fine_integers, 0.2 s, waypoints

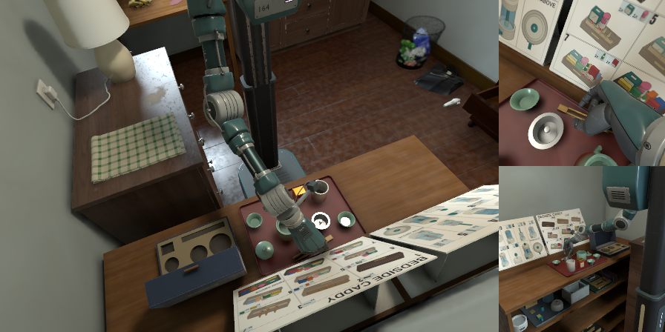R 636 -73 48, -6 33 -94, 99 17 0, 15, tips 15 26 125, 15 68 126, 6 44 74, -10 40 66, -22 39 60. Base. Camera 884 -289 902, -58 10 -81, 33 94 -11
63597,-7310,4803,-18429,-21851,-3212,1516,1469,2554,12484,1535,6772,12570,623,4367,7402,-992,4045,6597,-2155,3911,5966,0,0,0

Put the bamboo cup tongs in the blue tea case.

63549,-7021,4300,-18437,-21844,-3218,1507,1474,2545,12485,1516,6811,12574,618,4361,7405,-995,4018,6561,-2133,3912,5969,-14,12,-3
